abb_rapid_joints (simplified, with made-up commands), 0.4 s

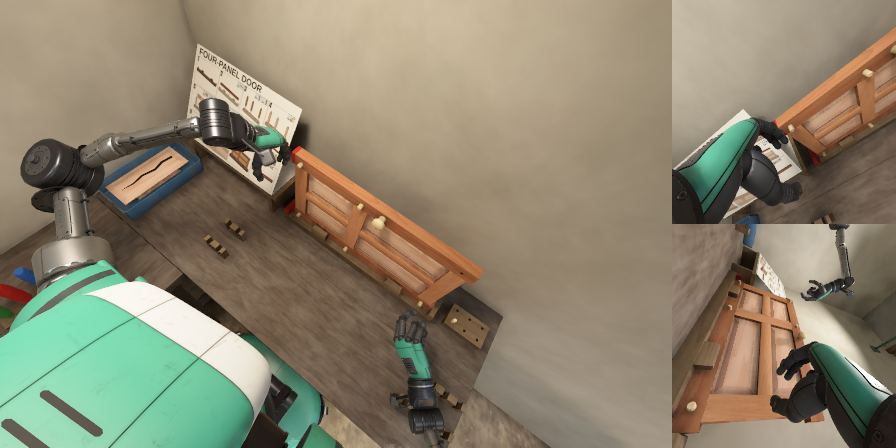R joints 49 89 -91 116 60 47 -61, 451 -268 183, 98 11 -15, -4 92 40, 30, tips 15 24 124, 24 70 126, 6 70 125, -10 40 66, -21 39 59. L joints 100 67 -71 117 77 -87 48, 471 236 380, -2 0 -100, -100 2 2, 60, tips 15 -9 124, 24 -85 125, 6 -84 125, -10 -40 66, -21 -39 60. Torso joints 306. Base. Camera 139 -117 964, 45 21 -87, 59 -80 12
T_ROB_R: MoveAbsJ [48.9,89.1,-90.8,116.0,59.8,46.6,-61.2], v10, fine, tool0;
T_ROB_R: g_MoveTo 30.3;
T_ROB_R: Set_thumb [15.1,24.3,124.3];
T_ROB_R: Set_index [23.8,69.6,125.6];
T_ROB_R: Set_middle [6.3,69.5,125.1];
T_ROB_R: Set_ring [-9.7,40.2,65.6];
T_ROB_R: Set_little [-21.5,39.3,59.5];
T_ROB_L: MoveAbsJ [100.3,67.4,-71.0,117.5,76.9,-87.0,47.8], v10, fine, tool0;
T_ROB_L: g_MoveTo 60.3;
T_ROB_L: Set_thumb [14.8,-9.1,124.0];
T_ROB_L: Set_index [23.6,-84.7,125.3];
T_ROB_L: Set_middle [6.0,-84.1,125.4];
T_ROB_L: Set_ring [-10.3,-40.4,66.3];
T_ROB_L: Set_little [-21.3,-39.3,59.7];
Set_torso [306.4];
Set_base [0.0,0.0,0.0];

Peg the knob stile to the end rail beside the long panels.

T_ROB_R: MoveAbsJ [49.1,88.4,-88.4,98.9,47.5,48.5,-27.9], v300, fine, tool0;
T_ROB_R: g_MoveTo 30.5;
T_ROB_R: Set_thumb [15.2,23.9,124.3];
T_ROB_R: Set_index [23.8,70.1,125.6];
T_ROB_R: Set_middle [6.3,69.4,125.2];
T_ROB_R: Set_ring [-9.7,40.3,65.5];
T_ROB_R: Set_little [-21.2,38.9,59.2];
T_ROB_L: g_MoveTo 60.5;
T_ROB_L: Set_thumb [14.8,-9.0,124.0];
T_ROB_L: Set_index [23.6,-85.1,125.3];
T_ROB_L: Set_middle [6.0,-83.9,125.4];
T_ROB_L: Set_ring [-10.4,-40.4,66.3];
T_ROB_L: Set_little [-21.0,-39.4,59.7];
Set_base [0.1,0.1,0.0];
